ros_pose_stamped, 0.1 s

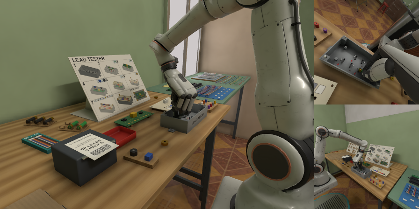R 416 -242 37, 18 1 -98, -98 7 -18, 0, tips 21 57 176, 24 73 178, 9 63 98, -14 58 87, -30 57 79. Base. Camera 120 428 317, 49 -82 -31, -85 -52 2
pose: {position: {x: 0.4160, y: -0.2420, z: 0.0369}, orientation: {x: -0.679, y: 0.728, z: -0.060, w: 0.069}}
gripper: {position: 0.0000}
thumb: {thumb_x: 0.0211, thumb_y: 0.0568, thumb_z: 0.1765}
index: {index_x: 0.0236, index_y: 0.0727, index_z: 0.1782}
middle: {middle_x: 0.0093, middle_y: 0.0626, middle_z: 0.0975}
ring: {ring_x: -0.0137, ring_y: 0.0581, ring_z: 0.0869}
little: {little_x: -0.0302, little_y: 0.0569, little_z: 0.0788}
base: {forward: 0.0000, left: 0.0000, turn_left: 0.000}

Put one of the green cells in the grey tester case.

pose: {position: {x: 0.4167, y: -0.2408, z: 0.0266}, orientation: {x: -0.680, y: 0.727, z: -0.059, w: 0.069}}
thumb: {thumb_x: 0.0218, thumb_y: 0.0635, thumb_z: 0.1746}
index: {index_x: 0.0245, index_y: 0.0646, index_z: 0.1762}
middle: {middle_x: 0.0093, middle_y: 0.0626, middle_z: 0.0973}
ring: {ring_x: -0.0138, ring_y: 0.0583, ring_z: 0.0869}
little: {little_x: -0.0298, little_y: 0.0569, little_z: 0.0788}
base: {forward: 0.0000, left: -0.0001, turn_left: 0.000}
